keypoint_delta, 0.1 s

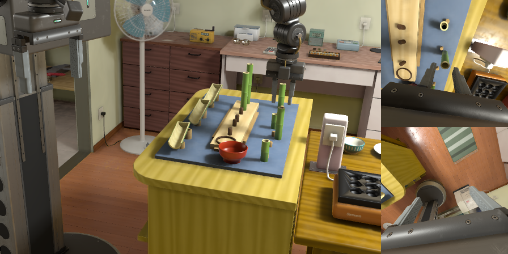R -241 262 850, 0 100 0, -53 0 -85, 110. L 301 485 1433, 0 100 0, 96 0 -28, 38. Base. Camera 629, 1 38 93, 100 -3 0

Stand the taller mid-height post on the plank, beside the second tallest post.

R500500500 L500504500500499500500499500 B500500500
